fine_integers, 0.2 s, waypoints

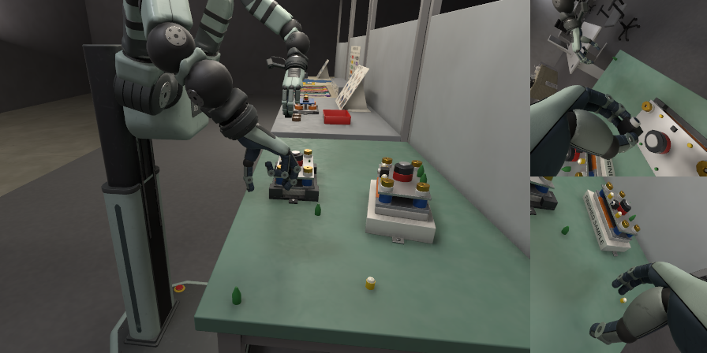R 372 -390 1017, 0 0 -100, 94 34 0, 53, tips 13 7 105, 20 71 106, 5 72 106, -8 34 55. L 384 21 1074, 0 -1 -100, 4 100 -1, 16, tips 13 -25 104, 20 -53 105, 5 -53 105, -8 -36 47. Base. Camera 429 -935 1248, -11 92 -37, 99 12 1
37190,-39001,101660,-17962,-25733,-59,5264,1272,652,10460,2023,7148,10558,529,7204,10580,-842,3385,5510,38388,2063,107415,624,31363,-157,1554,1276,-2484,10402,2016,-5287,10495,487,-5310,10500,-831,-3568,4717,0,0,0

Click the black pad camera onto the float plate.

37225,-38977,101659,-17963,-25735,-35,5295,1282,569,10460,2025,7130,10558,529,7187,10577,-844,3384,5520,36752,152,103498,429,31392,-111,77,1351,-3524,10141,1870,-4783,10380,463,-4764,10286,-829,-3571,4709,-7,-23,-1
